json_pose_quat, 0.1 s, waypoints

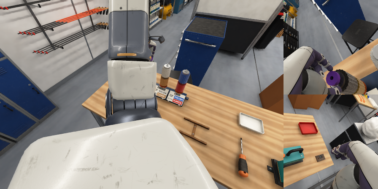R 611 -135 455, 0 0 -100, 100 0 0, 96, tips 15 -12 123, 21 106 124, 4 106 125, -13 107 122, -28 104 102. L 253 715 241, 0 0 -100, -63 -78 0, 23, tips 15 -21 125, 15 -73 126, 6 -44 73, -10 -40 65, -22 -40 59. Base. Head 79 49. Camera 66 75 648, 13 64 -76, 98 -20 0
{"right": {"position": [0.611, -0.135, 0.455], "rotation": [0.000, -0.707, -0.707, 0.000], "gripper": 0.096, "thumb": [0.015, -0.012, 0.123], "index": [0.021, 0.106, 0.124], "middle": [0.004, 0.106, 0.125], "ring": [-0.013, 0.107, 0.122], "little": [-0.028, 0.104, 0.102]}, "left": {"position": [0.253, 0.715, 0.241], "rotation": [0.001, 0.943, -0.332, 0.000], "gripper": 0.023, "thumb": [0.015, -0.021, 0.125], "index": [0.015, -0.073, 0.126], "middle": [0.006, -0.044, 0.073], "ring": [-0.010, -0.040, 0.065], "little": [-0.022, -0.040, 0.059]}, "base": [0.000, 0.000, 0.000], "head": [1.374, 0.862]}

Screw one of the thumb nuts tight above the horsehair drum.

{"right": {"position": [0.610, -0.134, 0.455]}, "left": {"position": [0.252, 0.717, 0.241], "rotation": [0.001, 0.944, -0.330, -0.002], "gripper": 0.021, "thumb": [0.015, -0.024, 0.125], "index": [0.015, -0.069, 0.126], "middle": [0.006, -0.044, 0.075], "little": [-0.022, -0.039, 0.059]}, "base": [-0.001, 0.000, -0.001], "head": [1.371, 0.862]}
